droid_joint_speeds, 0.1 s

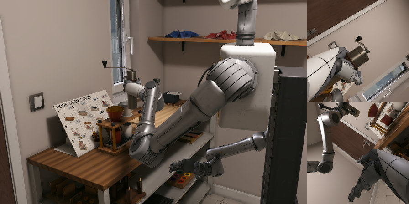R joints -31 12 -9 97 134 -60 -44, 271 -76 899, 7 99 15, 98 -10 20, 104, tips 9 -10 133, 25 107 136, 6 113 135, -11 113 132. L joints 44 3 -51 104 140 49 -28, 597 -266 1271, 37 -91 19, -90 -40 -15, 0, tips 18 -40 121, 22 -46 100, 6 -33 91, -9 -28 80. Torso joints 892. Base. Camera 35 1105 1564, 30 -91 -27, -95 -31 -1

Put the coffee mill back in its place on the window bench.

[-0.01, -0.01, 0.00, -0.02, 0.00, -0.02, -0.02, 0.00, 0.000, 0.000, 0.000, 0.000, 0.000, 0.000, 0.000, 0.000, 0.000, 0.000, 0.000, 0.000, -0.03, 0.00, -0.01, 0.00, -0.04, -0.02, 0.02, 1.00, 0.001, -0.014, -0.014, 0.000, 0.000, 0.000, 0.000, 0.000, 0.000, 0.000, 0.000, 0.000, 0.000, 0.000, 0.000, 0.00]
